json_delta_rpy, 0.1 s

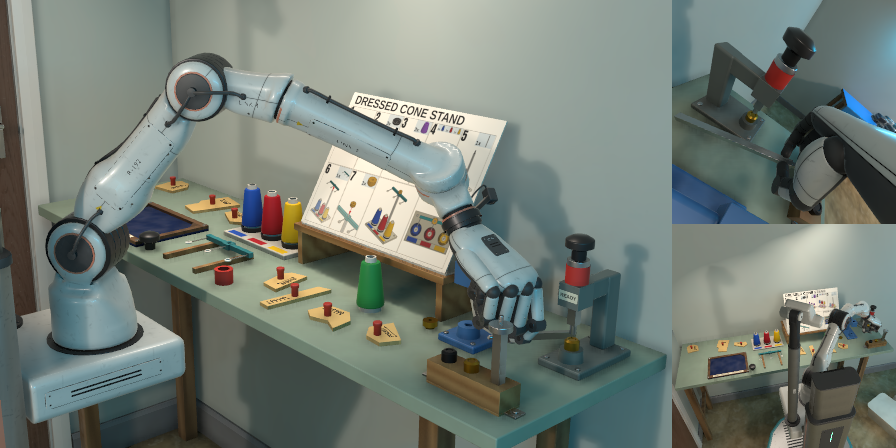R 488 -592 855, 0 0 -100, 3 -100 0, 0, tips 25 51 155, 26 79 157, 9 64 89, -14 61 79, -31 60 72. Base. Camera -618 -1506 1490, 61 74 -30, 77 -64 0

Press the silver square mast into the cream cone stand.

{"arm": {"position": {"x": -1.1, "y": -0.1, "z": 5.8}}}
